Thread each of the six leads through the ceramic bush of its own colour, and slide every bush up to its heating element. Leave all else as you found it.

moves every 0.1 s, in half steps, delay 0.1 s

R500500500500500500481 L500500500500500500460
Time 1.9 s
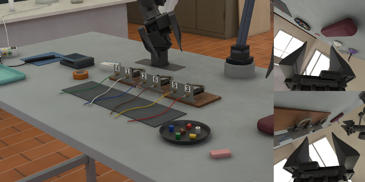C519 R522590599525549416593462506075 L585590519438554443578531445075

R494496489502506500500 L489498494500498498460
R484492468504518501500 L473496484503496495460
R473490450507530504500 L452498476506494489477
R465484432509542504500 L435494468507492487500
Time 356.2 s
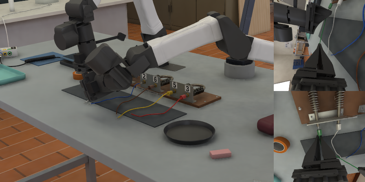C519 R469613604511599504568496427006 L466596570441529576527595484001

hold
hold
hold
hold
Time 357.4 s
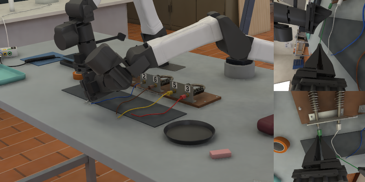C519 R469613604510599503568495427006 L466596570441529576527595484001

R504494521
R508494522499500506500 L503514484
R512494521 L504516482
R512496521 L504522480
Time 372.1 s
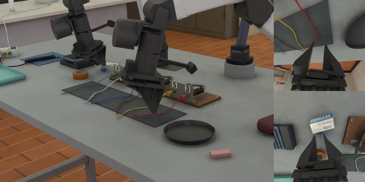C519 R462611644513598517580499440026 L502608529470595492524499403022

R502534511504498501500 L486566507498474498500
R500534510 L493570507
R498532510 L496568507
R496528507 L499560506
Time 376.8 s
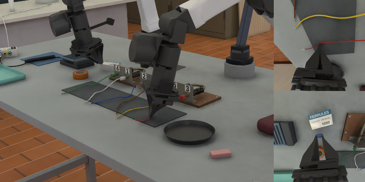C519 R461608641512598516580500440015 L501612529472596491593529521000

L484484487500494510500
L490504490498510502500
L492506490496514499500
L490506488496514499500
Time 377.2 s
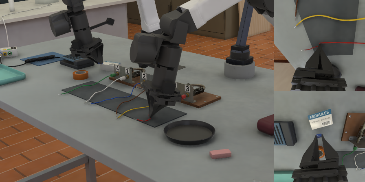C519 R461608641512598516580500440015 L501612529472596491593529523000

hold
hold
hold
L493514493494516499500
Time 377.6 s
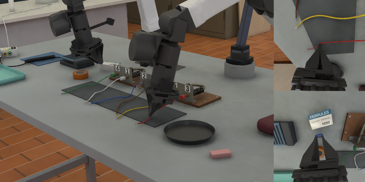C519 R461608641512598516580500440015 L501612529473596491594529519000

L493514494490532498500
L495516495485546495500
L497518495481554492500
L499518496479558492500
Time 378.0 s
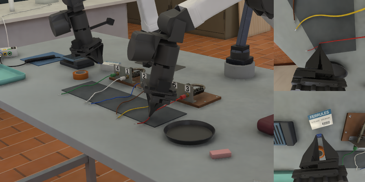C519 R461608641512598516580500440015 L501613529472596491596528504000

L501518494477560491500
L504520493477562491500
L503522495478562489500
L505522497478558489500
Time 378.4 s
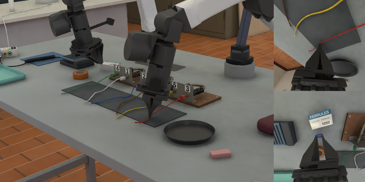C519 R461608641512598516580500440015 L501613529471595490594526477000

L505522497480550488518
L504520499486538491500
hold
hold
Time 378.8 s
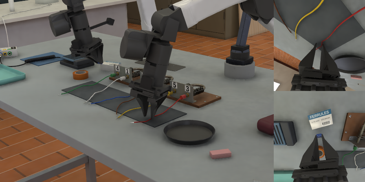C519 R461608641512598516580500440015 L501613528470595489588523459018

hold
hold
R498480487493500503500 L508518502
R502472468489496506500 L504498501495504495500
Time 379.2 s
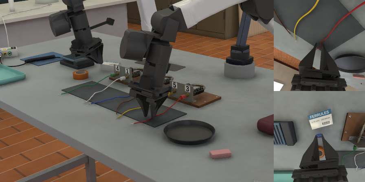C519 R461608641512598516580500440015 L501613528470595489587523457018

R505460444482490509500 L502474500494504499500
R504454417477484512500 L502452500494504501500
R504452399473482515500 L504438501493506503500
R500454390470482516500 L506458501491518496500
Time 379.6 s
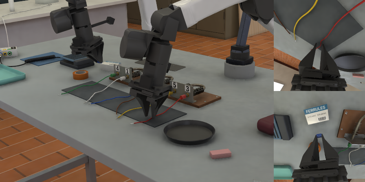C519 R461604633507599510584500446015 L501611528470595488587522456018

R499458385468484516500 L514484503488530487500
R499458385466484516500 L516488503485540485500
R499458385466484516500 L518494504481548482500
R499462385469484514500 L523502507480550478500
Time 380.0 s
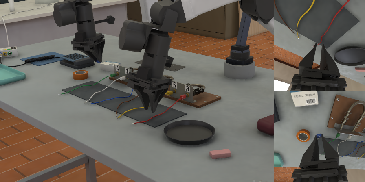C519 R462600619501600500590499456015 L501606528469594487581519445018

R500468388471484512500 L527508506480552476500
R500474390471484511500 L530510504480554476500
R501480394474484509500 L528506502480554478512
R503486403476486507500 L522500500480550480500
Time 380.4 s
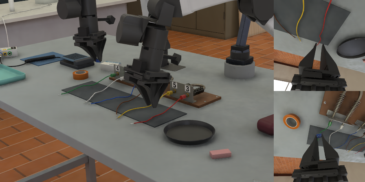C519 R463596606497599490594500465015 L503605528472595485568509427027

R501488413478488506500 L516496499481544482500
R499494433
R495496452
hold
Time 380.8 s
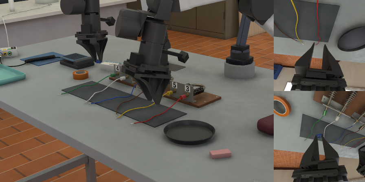C519 R464595597495598483595500470015 L504602528472595483556502417030

L512520500496508489500
hold
L508518502
hold
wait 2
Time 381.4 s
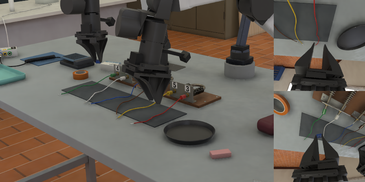C519 R464595597495598483595500470015 L504602528473595483554500416030

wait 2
L522496482498504502500
R494502478 L538474463498504508500
L568462436500502512500
R497502475494500501500 L583438413
R509506457494496501500 L583426390495502524500
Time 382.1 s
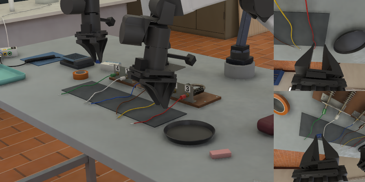C519 R464595597495598483595500470015 L513605525478596485554499416030

R524512433495492503500 L580436388
R546520403495486505500 L572458404
R563524378493484507500 L557476428496510511500
R572524368491482506500 L535486456
